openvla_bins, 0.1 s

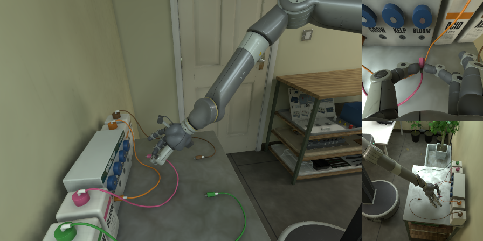R -106 135 718, -72 61 34, 2 -47 88, 7, tips 0 -18 158, 30 94 176, 0 12 161, -30 94 176. Camera 509, -6 -88 -47

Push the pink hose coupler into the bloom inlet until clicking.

120 131 130 129 126 131 0 128 129 127 128 128 128 128 126 126 128 128 128
